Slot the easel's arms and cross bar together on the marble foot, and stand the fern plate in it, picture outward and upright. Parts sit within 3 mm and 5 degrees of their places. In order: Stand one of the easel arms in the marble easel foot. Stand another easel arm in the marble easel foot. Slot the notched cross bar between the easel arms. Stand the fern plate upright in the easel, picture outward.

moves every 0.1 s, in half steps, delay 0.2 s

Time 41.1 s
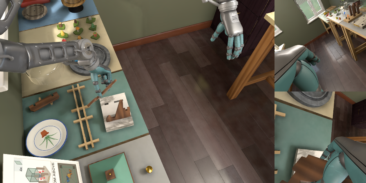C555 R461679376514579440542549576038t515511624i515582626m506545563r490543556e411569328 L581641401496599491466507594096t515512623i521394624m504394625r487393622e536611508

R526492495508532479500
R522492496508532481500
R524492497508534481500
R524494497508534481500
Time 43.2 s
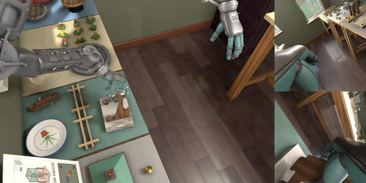C555 R475688373506584446595513530038t515511624i515582626m506545563r490543556e411582336 L581641401496599491466507594096t515512623i521394624m504394625r487393622e536611508

R499502502488502497500
R498500508480500496500
R496500513473500494500
R496500520467500490500
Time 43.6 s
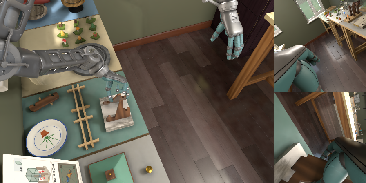C555 R475688374507579440595513529038t515511624i515582626m506545563r490543556e411586339 L580641401496599491466507594096t515512623i521394624m504394625r487393622e536611508

R495502524467500490500
R496504522467500492500e508544544
R494506519471500493500
R495508515481500494500
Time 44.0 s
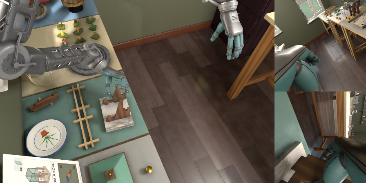C555 R474688377511563423596514526038t514511624i515582626m506545563r490543556e411595348 L580641401496599491466507594096t515512623i521394624m504394625r487393622e536611508

R497510512488500497500
hold
hold
hold
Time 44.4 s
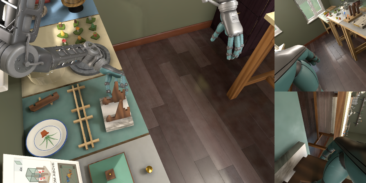C555 R474689379513554417596514524038t515511624i515582626m506545563r490543556e412599353 L581641401496599491466507594096t515512623i521394624m504394625r487393622e536611508

hold
R500504500
R498510499501500498500
R499510502
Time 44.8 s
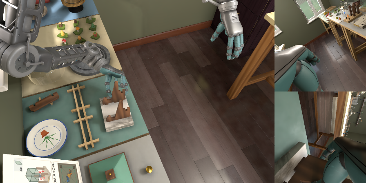C555 R474690379513554417596515524038t515511624i515582626m506545563r490543556e412599353 L580641401496599491466507594096t515512623i521394624m504394625r487393622e536611508

R499508502t502516498i501485498
R500504500t500505500i500495500
Rt500499500i500501500
Rt500497500i500503500
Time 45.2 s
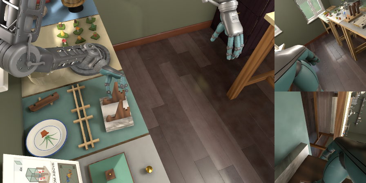C555 R474691379513554417596514524038t515511624i515583625m506545563r490543556e412600354 L580641401496599491466507594096t515512623i521394624m504394625r487393622e536611508

Rt500495500i500505500
Rt501495500i500505500m500499505r500498504
Rt501497500i500503500m500500506r500497506
Rm500500506r500498508
R499498502t500496500i500504500m500500506
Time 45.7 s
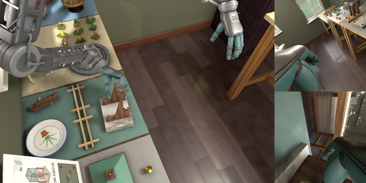C555 R474691379513554417596514524046t515505624i515588626m506544566r490541558e412600354 L580641401496599491466507594096t515512623i521394624m504394625r487393622e536611508

R494490513m500499505r500500504
R488478526501496504500t500505500i500496500
R478470533505486512500t500505500i500491500
R469470528507478519500t500505500i500496500m500500501
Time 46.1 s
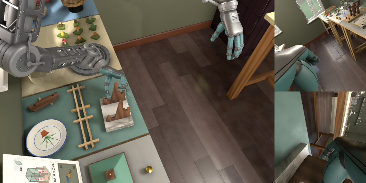C555 R473690381513554417596514525051t515502624i515592626m506543573r490540565e411599354 L581641401496599491466507594096t515512623i521394624m504394625r487393622e536611508

R465478519508474521500t500504500i500496500
R467486511508472523500t500504500
R470492504508472523500t500507500i500492500m500500499
R471496500508472523500t500502500i500499500m500501500
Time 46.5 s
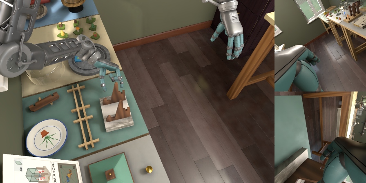C555 R467685387519561423588525541040t515509624i515584626m506543574r490540566e408592347 L580641401496599491466507594096t515512623i521394624m504394625r487393622e536611508

R471498498510472524500t501510499i501490499m500500499r500501499
R472500496510472524500t500499500i500503500m500500501r500500501
R468500495507470525500r500500501
R466500494507470525500
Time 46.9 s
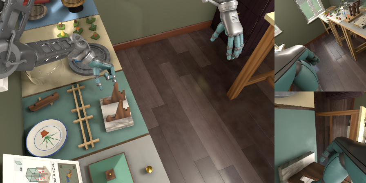C555 R461684387523569431572535559029t515516624i516576625m506544574r490540565e408583339 L581641401496599491466507594096t515512623i521394624m504394625r487393622e536611508

R464498494510472524500
R462498495510472524500t500499500
R456498493508472523500
R454500495508472523500
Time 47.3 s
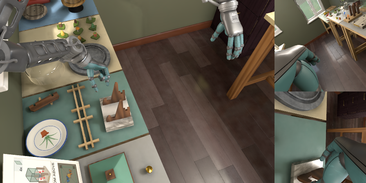C555 R454684387523577441551542575036t515512624i515582626m506544575r490540566e408575332 L580641401496599491466507594096t515512623i521394624m504394625r487393622e536611508

R446500492509472526500
R442498493509472526500
R435496493508472523500
R431498494510472524500
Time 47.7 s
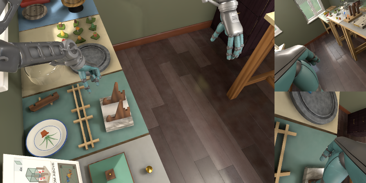C555 R443684386520585451526544586037t515512624i515583626m506544575r490540566e409567328 L581641401496599491466507594096t515512623i521394624m504394625r487393622e536611508

R425500492510472524500
R423500492510472524500
R419502493512472524500
R417502490512472524500
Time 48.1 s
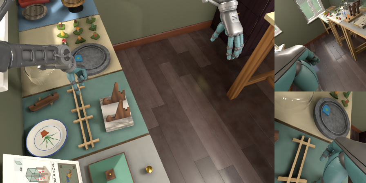C555 R428684385515591461501540592037t515512624i515583626m506544575r490540566e409561326 L581641401496599491466507594096t515512623i521394624m504394625r487393622e536611508

R415504490514472523500
R415504490514472523500
R422506489514472523500
R428508489513472525500
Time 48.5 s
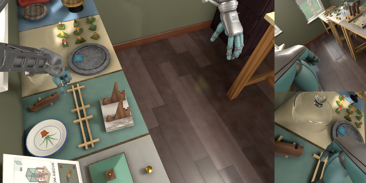C555 R410684383506596472476529593037t515512624i515583626m506544575r490540566e410558324 L580641401496599491466507594096t515512623i521394624m504394625r487393622e536611508

R433510488513474525500
R437512488514474523500e524522497
R443524487514474523500e530534498
R451536488513476520500e527548506
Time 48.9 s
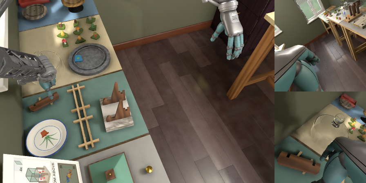C555 R394686381494598482455514588037t515512624i515583626m506544575r490540566e413561324 L580641401496599491466507594096t515512623i521394624m504394625r487393622e536611508

R466540494508484515500e517546511
R484534497504492507500e511536512
R496522501
hold
